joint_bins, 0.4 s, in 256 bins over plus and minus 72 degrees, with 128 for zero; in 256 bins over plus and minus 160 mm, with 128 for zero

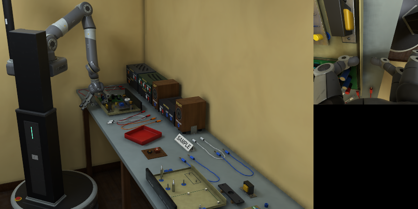R joints 10 60 -24 135 -37 -30 -105, 326 -207 826, 7 -8 -99, -69 72 -11, 29, tips 0 -30 157, 30 124 158, 0 22 160, -30 124 158. Torso joints 921. Base. Camera -2005 -1589 1860, 87 35 -36, 37 -93 0

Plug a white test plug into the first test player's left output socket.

128 125 128 130 125 130 128 43 128 128 128 128 129 126 128 128 128 128 129 127 128 128 128 128
